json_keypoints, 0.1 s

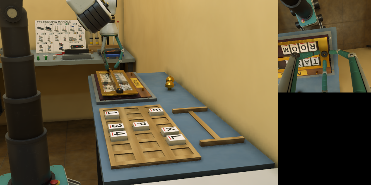R 401 127 56, 0 0 -100, 72 69 0, 36, tips 0 -24 200, 22 12 199, -21 12 200. Base. Camera 26 -1263 360, 34 90 -29, 94 -35 0
{"arm": {"points": [401.7, 126.7, 176.2, 381.1, 107.5, 56.2, 421.8, 146.5, 56.2], "thumb": [0.0, -24.4, 199.6], "index": [21.8, 12.5, 199.5], "middle": [-21.1, 12.1, 199.5]}, "base": [0.0, 0.0, 0.000]}

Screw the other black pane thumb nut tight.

{"arm": {"points": [401.7, 126.4, 174.5, 381.0, 107.3, 54.5, 421.8, 146.3, 54.5], "thumb": [0.0, -24.1, 199.7], "index": [21.6, 12.4, 199.3], "middle": [-21.0, 11.9, 199.6]}, "base": [0.1, -0.1, 0.000]}
